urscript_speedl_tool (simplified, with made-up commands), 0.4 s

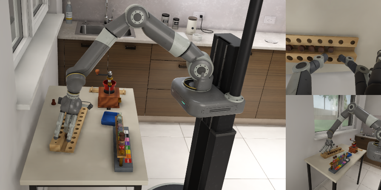R -290 970 1491, -14 99 1, -4 0 -100, 31, tips 0 -28 176, 30 125 157, 0 26 179, -30 123 159. Base. Camera 1059, 4 45 89, 100 -9 0

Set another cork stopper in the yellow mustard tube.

speedl(in_tool([0.001, -0.005, 0.062, 0.00, 0.00, -0.03]), a=5)
rq_move(203)
set_thumb([0.000, 0.000, 0.000])
set_index([0.000, 0.000, 0.000])
set_middle([0.000, 0.000, 0.000])
set_ring([0.000, 0.000, 0.000])
set_base([0.000, 0.000, 0.000])
